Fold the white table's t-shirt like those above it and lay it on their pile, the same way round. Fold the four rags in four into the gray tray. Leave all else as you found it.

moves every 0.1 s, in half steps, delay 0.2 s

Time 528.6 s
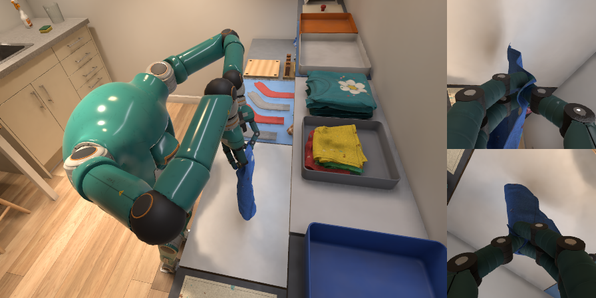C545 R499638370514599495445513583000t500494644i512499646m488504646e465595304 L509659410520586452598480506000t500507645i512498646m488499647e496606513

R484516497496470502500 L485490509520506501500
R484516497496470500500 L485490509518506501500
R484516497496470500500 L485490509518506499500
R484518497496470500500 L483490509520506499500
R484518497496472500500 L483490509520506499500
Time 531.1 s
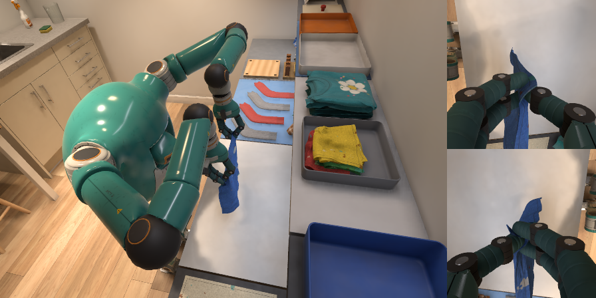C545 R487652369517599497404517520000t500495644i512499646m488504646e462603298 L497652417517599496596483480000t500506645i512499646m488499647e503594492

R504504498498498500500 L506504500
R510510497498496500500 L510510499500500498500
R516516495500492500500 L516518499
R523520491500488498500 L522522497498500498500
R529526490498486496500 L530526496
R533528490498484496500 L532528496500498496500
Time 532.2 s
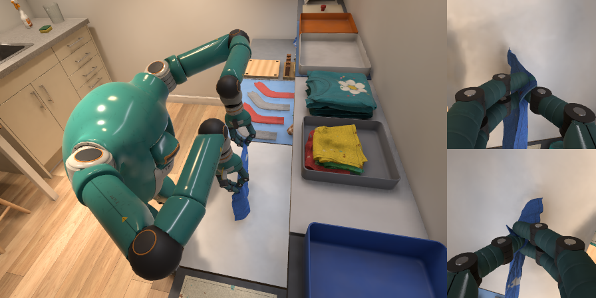C545 R498661367520598500402520500000t500495644i512499646m488504646e461610296 L508661415520598496596479480000t500506645i512499646m488499647e505600492

R539518488500494494500 L539518492498500494500
R541518488498494494500 L541520492498500494500
R539520490500496494500 L540520494498500494500
R539520490500498492500 L538520494498500494500
R537522488500500492500 L536522494498500492500
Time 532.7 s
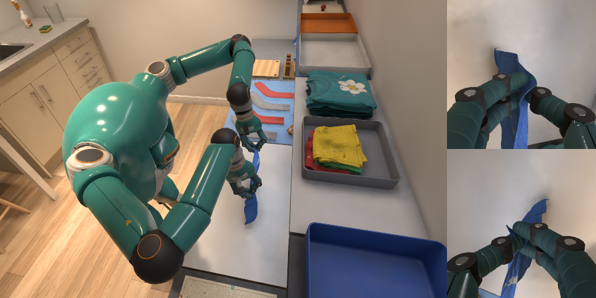C545 R508666365525597501403525494000t500495644i512499646m488504646e462614296 L518666412525597495595474480000t500506645i512499646m488499647e506604490

R535524488500502492500 L536524494498498492500
R535524490500502492500 L536526494498498492500
R535526490498504494500 L536526494498500492500e502508496
R535528490498504494500 L534526496498500492500
R535528490500504492500 L536526496496500492500
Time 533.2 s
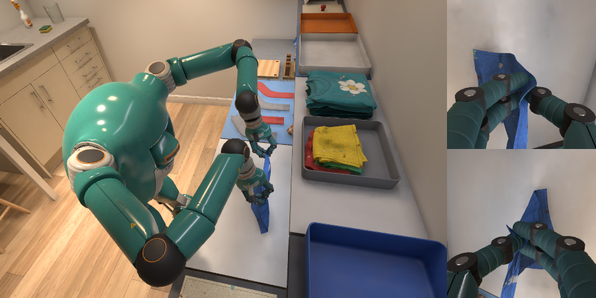C545 R518672362532595502405532494000t500495644i512499646m488504646e462618296 L528672410531595494593468481000t500506645i512499646m488499647e507608489

R533528490500504492500 L534530496496500494500
R533528490500504492500 L534530494498500494500
R533528490500506492500 L534530496498500492500
R533530490500506494500 L532528496498500492500
R533530490498506494500 L532528496498500494500
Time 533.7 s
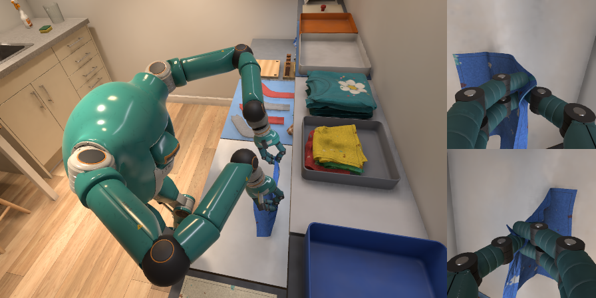C545 R527680361538592501408538497000t500495644i512500646m488504646e463623297 L537680408537592492591462481000t500506645i512499646m488499647e508613486

R531530490498506494500 L532530496498500494500
R531530492500508494500e508512508 L532532496498500494500
R531532490500508494500 L532532496498500494500
R531532490500508494500 L532532498498500494500
R527530492500506494500 L528528496498500492500
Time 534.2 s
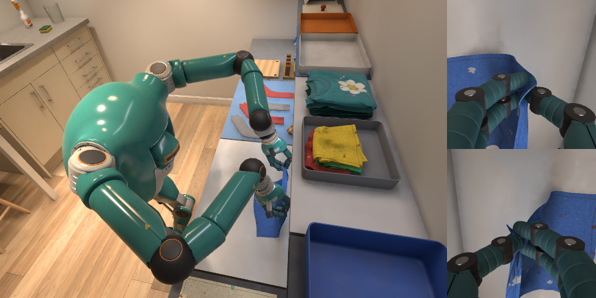C545 R535687359542591499409542501000t500495644i512500646m488504646e465627299 L545687407541591491589458482000t500506645i512499646m488499647e509617484

R523526491498506494500 L524526497
R518520493498506496500 L520520499498498496500
R512514495500504498500 L514514501
R508508494 L508508502500500498500
L504504502
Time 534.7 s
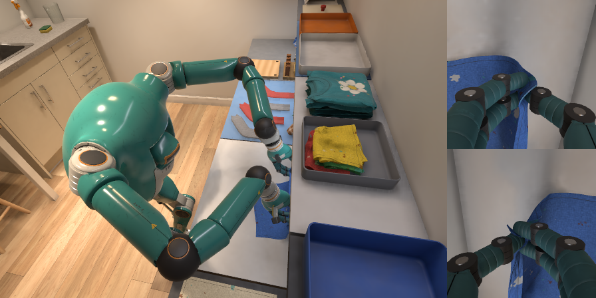C545 R541694358546589497411546505000t500495644i512500646m488504646e467631302 L551694406545589490587454483000t500506645i512499646m488499647e509622482

R500502496
hold
hold
R496498496500502498500 L496498504498498498500
R492496496 L490496503498498496500
R488494495500502496500 L482494503500496496500
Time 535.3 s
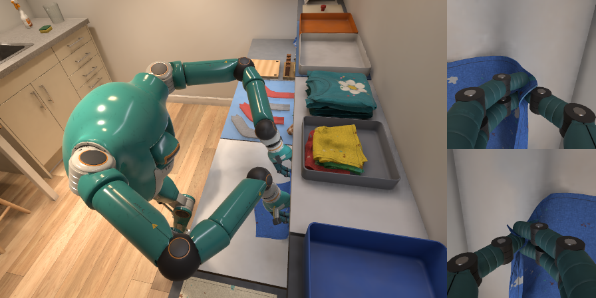C545 R541694358547588497412547505000t500495644i512500646m488504646e466632302 L551694405546588490587453483000t500506645i512499646m488499647e509623482

R484492495498502494500 L476494503500494494500
R480494495498502494500 L470494502498492492500
R476498497498502492500 L466498504498492492500
R474504499500504492500 L464504506498492494500
R472510498500504492500 L464510506498492494500
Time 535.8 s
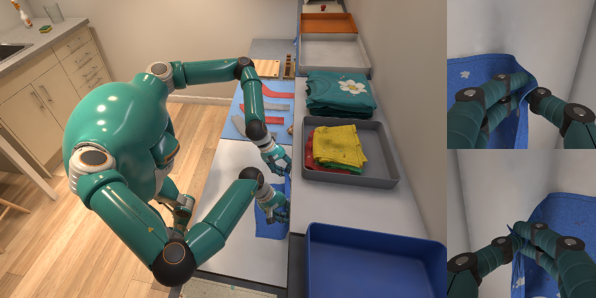C545 R537693358551586497414551505000t500495644i512500646m488504646e464631299 L545693406551586492585449487000t500506645i512499646m488499647e509623482

R470514498498504494500 L464514504498494492500
R470516498498504494500 L464516504500494492500e500510492
R472518498500504494500 L468518506500494494500e501510490
R472520496500504494500 L470520504498496494500
R472524496498502494500 L468526504
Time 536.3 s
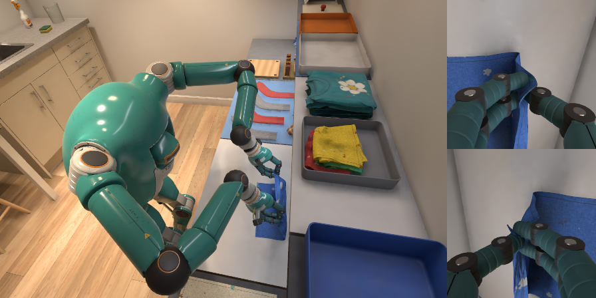C545 R529696358557582495418557507000t500495643i512500646m488504646e460635296 L534696406557582495582443493000t500506645i512499646m488499647e509626481

R474526497498502494500 L470526504500500496500
R474530497498502496500 L474528504500500494500
R476530497500502496500 L476530505500500494500
R478532499500502496500 L476532505500500496500
R480530497498502494500 L480530505498498496500
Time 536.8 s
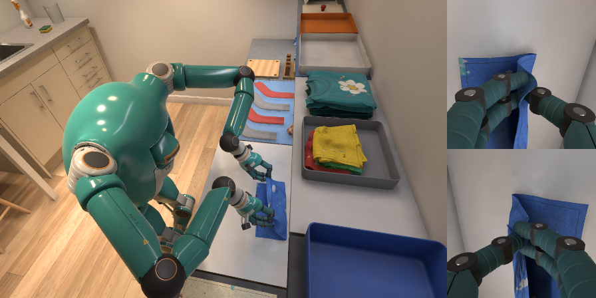C545 R522703359561579495421561507000t500495643i512500646m488504646e457640294 L527703407561579494579439493000t500506645i512499646m488499647e509632479

R482530497 L482530505498498496500
R486528497500502496500 L484528503500500496500
R490522497 L490522503
R494516498 L494516504500500498500
hold
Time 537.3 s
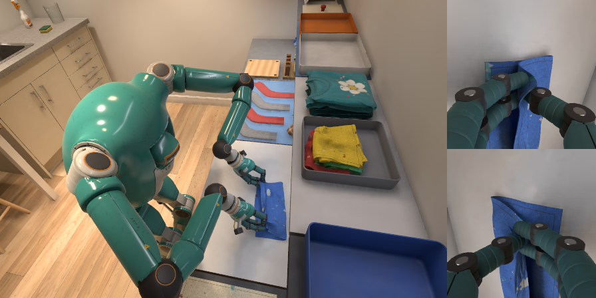C545 R518709359563577495423564507000t500495643i512500646m488504646e455645294 L522709407563577494577436493000t500506645i512499646m488499647e508637477

R500504496 L498504504
L500502502
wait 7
Li500523487
Rt500519488i500484490m500483490 Lt500478486i500517490m500518489
Rt500502497i500502497m500499497 Lt500496495i500499497m500500496
Rt500485501i500519500m500515500 Lt500514500i500483500m500482499
Rt500480503i500522501m500518501 Lt500519501i500478501m500479500
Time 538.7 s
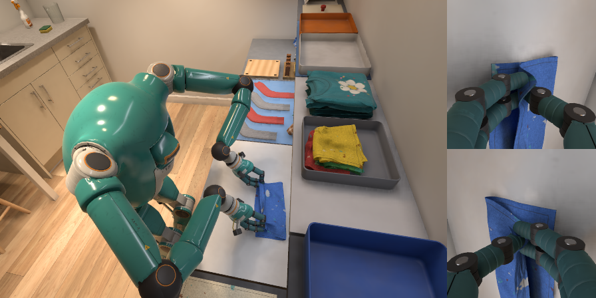C545 R517711359564577495423564507000t500495643i512500646m488504646e454647294 L522711407564577494576436493000t500506645i512499646m488499647e508639477

R500500496t500478504i500523501m500519501 Lt500520502i500478502m500478501
Rt500490502i500512501m500510501 L500498500t500509501i500489501m500489501
Rt500498500i500504500m500503500 Li500497500m500496500
Lt500499500m500501500
Ri500499500
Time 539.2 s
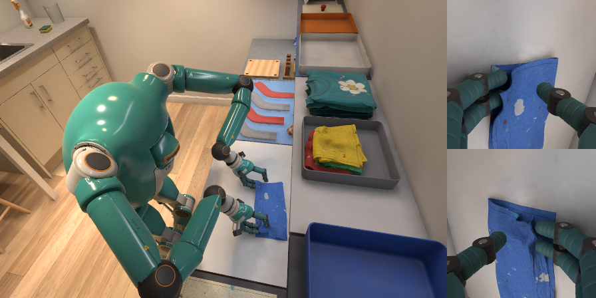C545 R517711358564577494423564507032t500474646i512524647m488524647e454647294 L522711408564577494576436493033t500526645i512476647m488476647e508639477

Li500501500
R500498500
L500498500
R500498500
R500498500 L500498500
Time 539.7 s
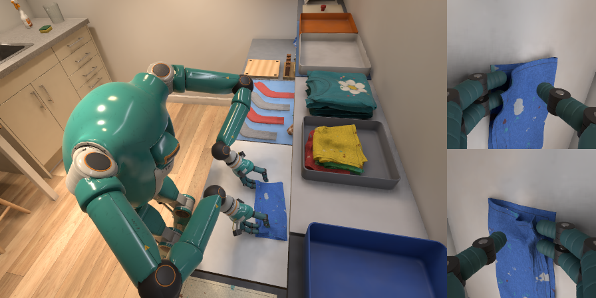C545 R517710358564577494423564507031t500475645i512524647m488524647e454646294 L522711408564577494576436493031t500525646i512477646m488477647e508639477

hold
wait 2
R494500502 L494500500
R488500503 L486500499
R478500503 L478500501
R472500502 L474500503
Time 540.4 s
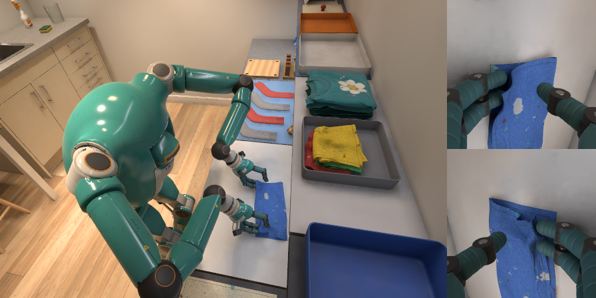C545 R517710359564577494423564507031t500476645i512523647m488524647e454646294 L522710408564577494576436494031t500525646i512477646m488477647e508639477

R470500502 L470498504
R472498502 L470498504
R474492501500500502500 L474494506500500502500
R478486497500500504500 L477488509502500506500
R482478495500500506500 L483478509502500506500
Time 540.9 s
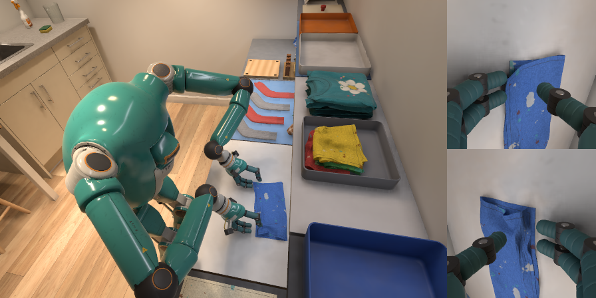C545 R510710359564577494423564507031t500476645i512523647m488524647e452647292 L514710408564577494576436493031t500525646i512477646m488477647e507641476

R486476495500500506500 L489474511500500506500
R490480493500500504500 L493478510
R494484496 L494486508
R498492498500500502500 L498492504
hold
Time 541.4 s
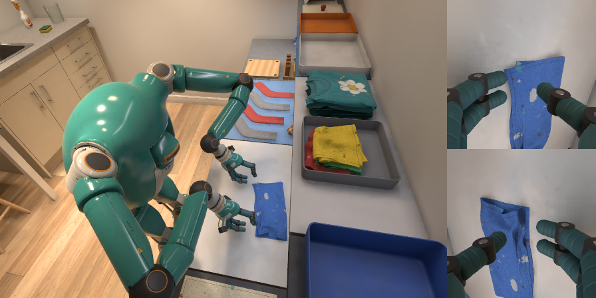C545 R505705358560580494421561507031t500476645i512523647m488524647e451643290 L510705411560580494579439493031t500525646i512477646m488477647e508638478

R500500500 L500500498502500502500
L500500498
L500500500500500500500
hold
hold
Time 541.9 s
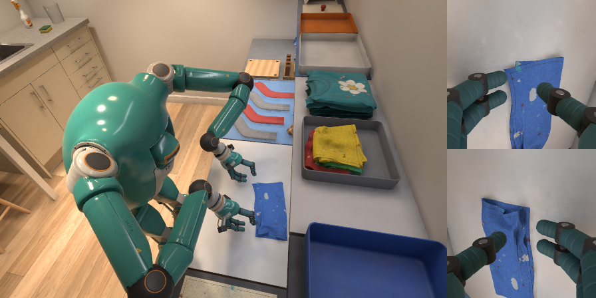C545 R505704358560580494420560507031t500476645i512523647m488524647e451642290 L510704411560580495580440493031t500525646i512477646m488477647e508637478

L500498498498496502500t500504500i500496500m500495500
R500498498 L500496496496492504500t500512500i500487500m500487500
R498498496 L502494496494488506500t500518500i500481500m500482500
R496496496 L502494496492486508500i500485500
R496496496502500502500 L504492492491482510500m500491500
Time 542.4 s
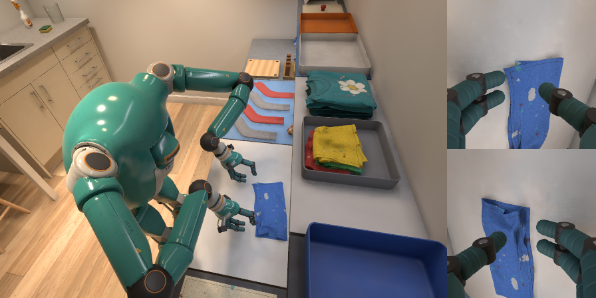C545 R505704358560580494420560507031t500476645i512523647m488524647e451642290 L510703411559581495581441496039t500529646i512473647m488472647e508637478

R496496496 L505492490489480511500
R496496494500500502500 L505492490489478511500
R494496494 L507492490489478511500
R496496494500500502500 L507492488487480511500
R496496494 L507492488487480511500
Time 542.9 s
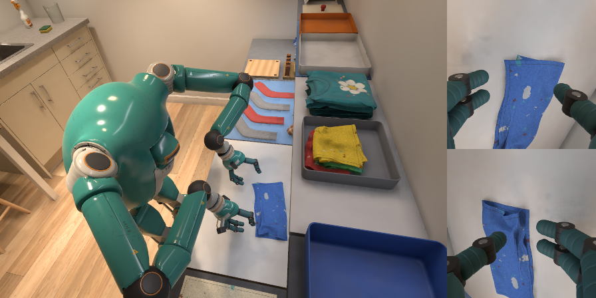C545 R504703356559581495420559508031t500476645i512523647m488524647e450641288 L511701409552585497585449515068t500543646i512458647m488458647e508638479

R496494494500502502500 L507494490489478511500
R496494494 L507494488489478511500e500500496
R496494494500500502500 L509496486489478511500e500500498
R498494494 L509496486487480511500e500502498
R498494494500500502500 L507496486487480511500e500506500
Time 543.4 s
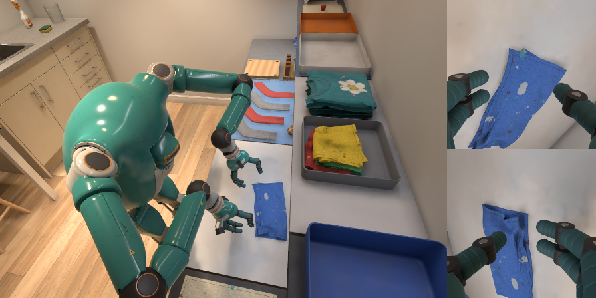C545 R503701355557582494419558508031t500476645i512523647m488524647e449639287 L512700406543590498584461537068t500543646i512458647m488458647e508639479

R496496494 L509496486489478509500
R498492492 L509496486489478509500
R498494492500500502500 L509498486489480511500
R498494494 L509500484489480511500
R498494494502502502500 L509500484491478510500
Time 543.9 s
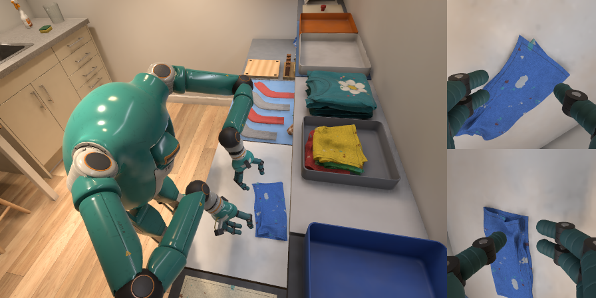C545 R502700353556582494418557508031t500476645i512523647m488524647e447637286 L514699402535594496578474557068t500543646i512458647m488458647e507640478

R498494492502502502500 L509500482493476512500
R498492492500502504500 L511500481495476512500
R498492492500502504500 L511502481497476510500
R498492492500502504500 L511502481497476510500
R498494492 L511502477495476510500
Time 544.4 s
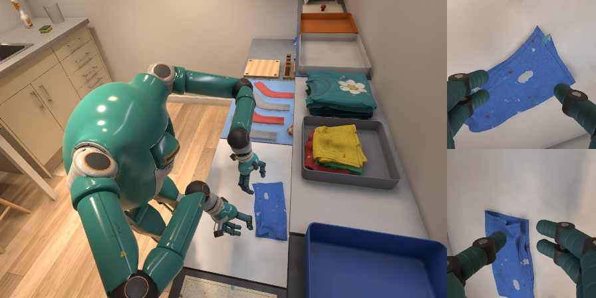C545 R501698351554584494417554509031t500476645i512523647m488524647e446635284 L517699398525597495566487574068t500543646i512458647m488458647e507643475

R499494490500502502500 L513502477495476510500
R499492490502502504500 L515504477495476512500
R498490492502502504500 L515502477495476512500
R499492490500502504500 L515504477497476510500
R499492490500502502500 L515506477497476510500
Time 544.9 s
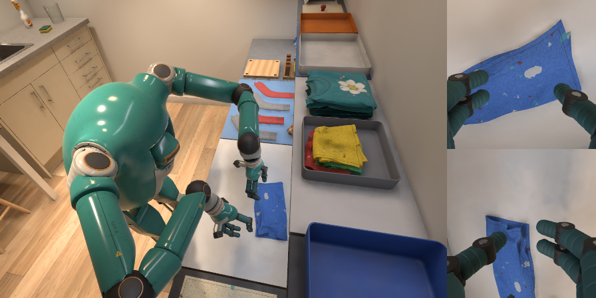C545 R501696348551586493415552511031t500476645i512523647m488524647e445632283 L520700392517599497548495588068t500543646i512458647m488458647e507645468

R499490490500502502500 L515506477495478510500
R499490490500502504500 L515506477495478510500
R499490488502504504500 L517508477497476510500
R499488488502504504500 L517514477497476510500
R497488488500506504500 L515524479500480508500
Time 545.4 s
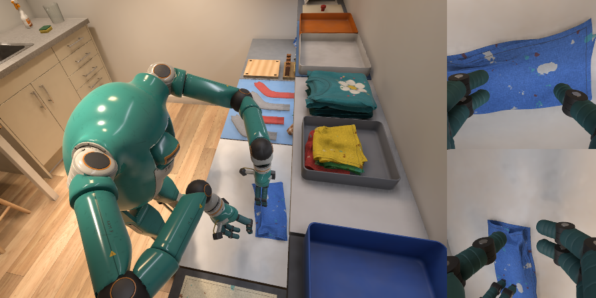C545 R500693345548587492414549513031t500476645i512523647m488524647e443628282 L524701385506600496525502597068t500543646i512458647m488458647e506646459

R499488490500506504500 L515532485500484508500
R498490492502506504500 L513528489500488506500
R498492494 L508520492500490502500
R500496496500502502500 L504510494
L500504498
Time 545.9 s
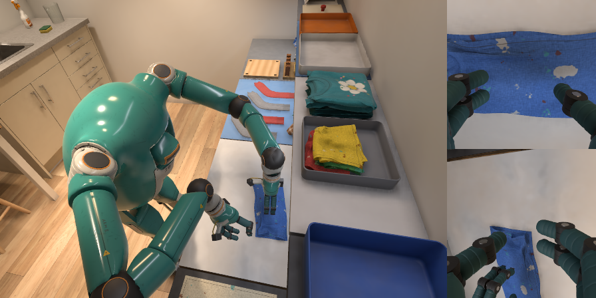C545 R500691343545589491413546518031t500476645i512523647m488524647e442626281 L528707381500600496510504599068t500543646i512458647m488458647e504649453

L500502500500500500500
hold
hold
L500502500
L502506502
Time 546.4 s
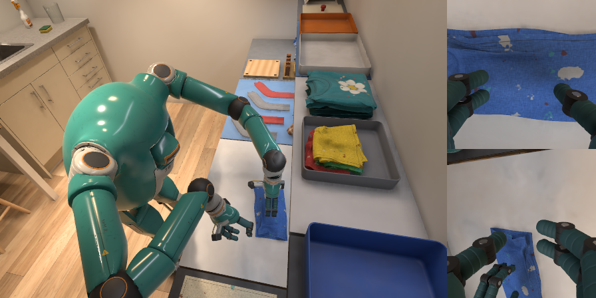C545 R500690342544589490413545518031t500476645i512523647m488524647e442625281 L528709380500600497508503600068t500543646i512458647m488458647e504649452

L502510504
L502514504
L502518504
L502520502
L502520502
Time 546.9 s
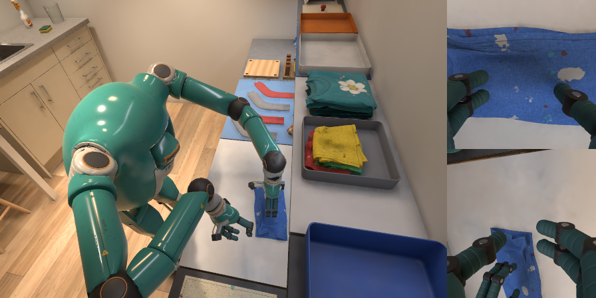C545 R500690342544589490413545518031t500476645i512523647m488524647e442625281 L529712381500600497508503600068t500543646i512458647m488458647e503651453

L500518500
L500512500
L500508500
hold
hold
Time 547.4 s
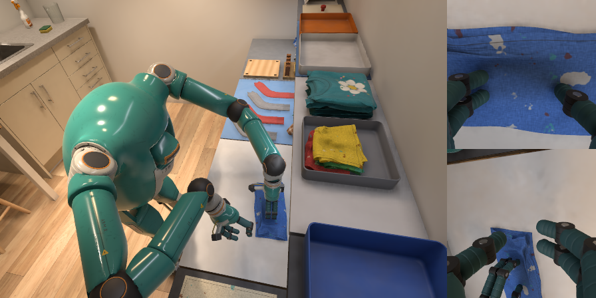C545 R500690342544589490413545518031t500476645i512523647m488524647e442625281 L529715381500600497508503600069t500544645i512458647m488458647e502652452

Lt500491500i500508500m500508500
Lt500488500i500512500m500512500
L500508500t500488500i500512500m500512500
Lt500488500i500512500m500512500
Lt500488501i500511500m500512500
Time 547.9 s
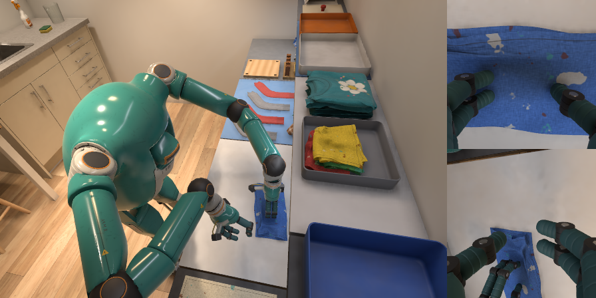C545 R500690342544589490413545518031t500476645i512523647m488524647e442625281 L529715381500600498508502600055t500537645i512466647m488466647e502652452

Lt500489501i500505500m500506500
Lt500495500i500505500m500505500
Li500501500m500501500
Lt500489496i500509497m500510497
Lt500480493i500516495m500517494
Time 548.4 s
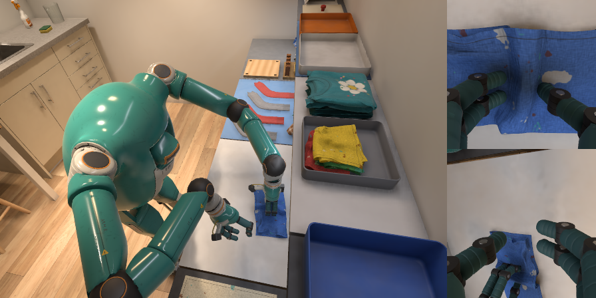C545 R500690342544589490413545518031t500476645i512523647m488524647e442625281 L529715381500600497508502600031t500525645i512477647m488477647e502652452

Lt500477491i500518493m500519493
Lt500487495i500512496m500512496
Lt500497500i500504500m500505500
Lt500502503i500500502m500500502
Lt500504503i500498502m500499502
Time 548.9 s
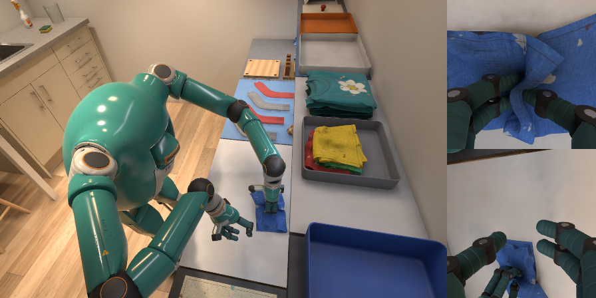C545 R500690342544589490413545518031t500476645i512523647m488524647e442625281 L529716381500600497508503600000t500508640i512491643m488492643e502652452

Lt500504503i500498502
Lm500499501
Lt500503502m500498501
Lt500503502i500498501m500498501
Lt500504502
Lt500497499i500503499m500503499
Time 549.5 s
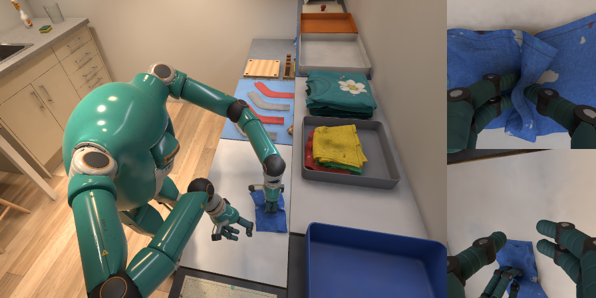C545 R500690342544589490413545518031t500476645i512523647m488524647e442625281 L529716381500600496508504600004t500511643i512490645m488490645e502652453

Lt500487495i500511496m500511496
Lt500478488i500518491m500519491
Lt500479488i500518492m500518492
Lt500479488m500518492
Lt500480488i500517492m500518491
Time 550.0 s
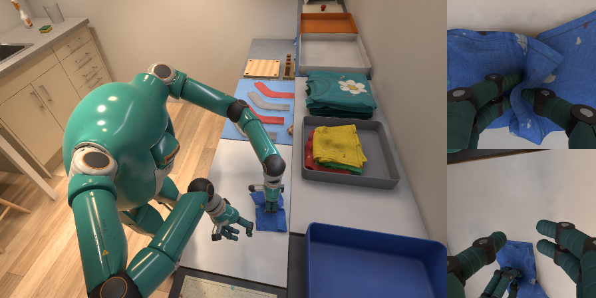C545 R500690342544589490413545518031t500476645i512523647m488524647e442625281 L529716381500600496508504600000t500507642i512493644m488493644e502652453

Lt500479488m500518491
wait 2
L500494502
L500486502502500496500
L498472500502500494500i500518491
L496460500502500492500
L496450500501500490500m500519490
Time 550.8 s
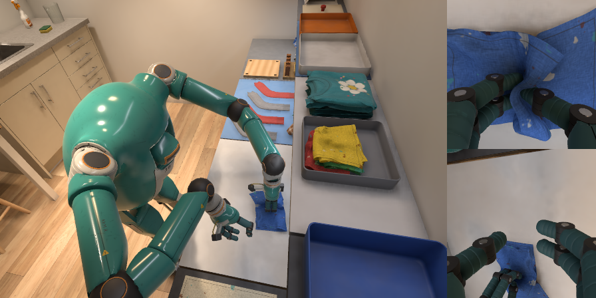C545 R500690342544589490413545518031t500476645i512523647m488524647e442625281 L529714381502600497508503600000t500507642i512494644m488493644e503652453

L494446500501502490500
L494444502501502490500e512468509
L490442501501502490500
L486446501498504492500
L486448501498504492500
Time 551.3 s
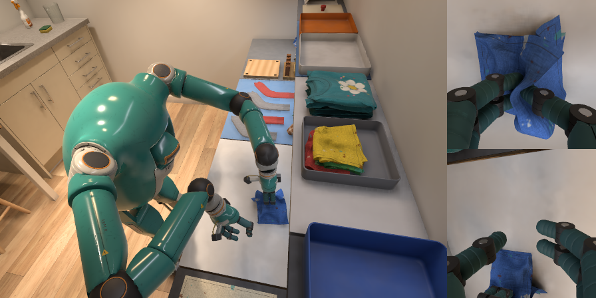C545 R500690342544589490413545518031t500476645i512523647m488524647e442625281 L528699381511599498509501600000t500507642i512494644m488494644e505646455

L488452501500508492500
L488458501502512492500
L490460499504518492500
L490464499506524494500
L490466501506526494500
